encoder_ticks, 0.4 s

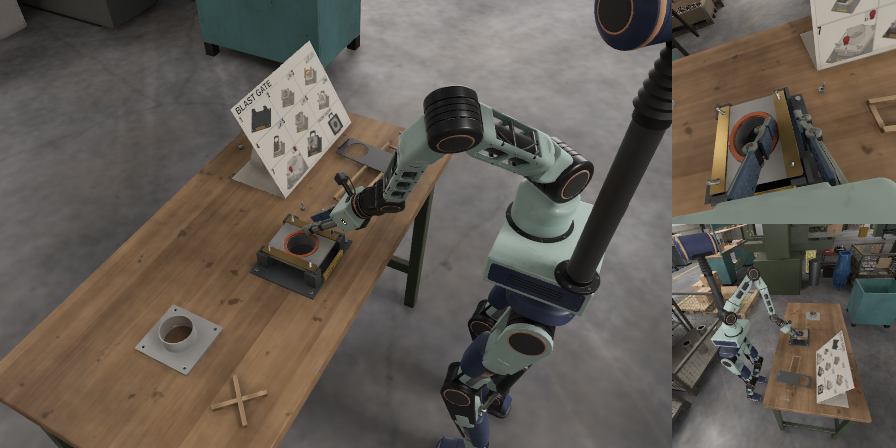R joints -56 49 -36 131 5 -33 -144, 549 134 77, 73 0 -68, 0 -100 0, 36. Torso joints 437. Base. Camera 6 1011 1140, 33 -61 -72, -88 -47 -1
1406,2606,1641,3544,2100,1667,411,36,437,0,0,2048

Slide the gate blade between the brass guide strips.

1381,2536,1605,3560,2081,1718,393,36,437,0,0,2048
